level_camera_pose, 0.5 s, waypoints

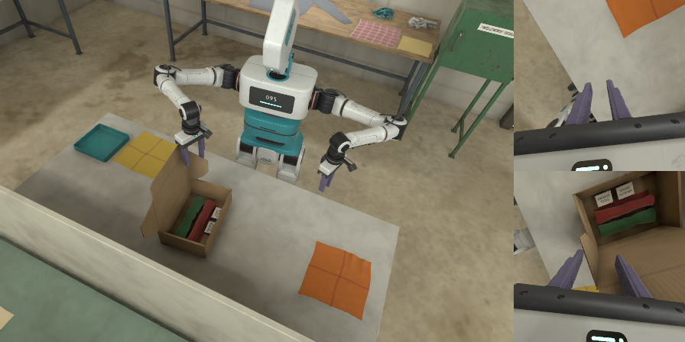R -187 1052 959, -1 100 0, -70 -1 -71, 65. L 365 1101 887, 0 100 0, -67 0 -74, 30. Base. Camera 1327, 5 75 65, 100 -7 0
R453763490499600500430499429065 L591775472500600500433500426030 B500500500

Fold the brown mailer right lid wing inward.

R453763490500600499430500429088
